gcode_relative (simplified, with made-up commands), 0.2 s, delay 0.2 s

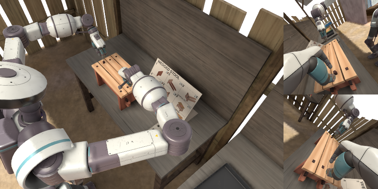R 615 146 265, 24 5 -97, 8 99 7, 12, tips 21 36 153, 23 81 155, 9 55 92. L 615 472 264, 1 -8 -100, -11 99 -8, 12, tips 21 -36 153, 23 -81 155, 9 -54 92. Base. Camera 123 -634 1323, 37 48 -79, 79 -62 0

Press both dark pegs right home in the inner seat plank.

T1 G91 G1 X0.2 Y-1.2 Z-14.3 A0.1 B0.1 C0.1 S11.7
T2 G91 G1 X-0.8 Y1.2 Z-14.5 A-0.1 B0.2 C-0.1 S12.0
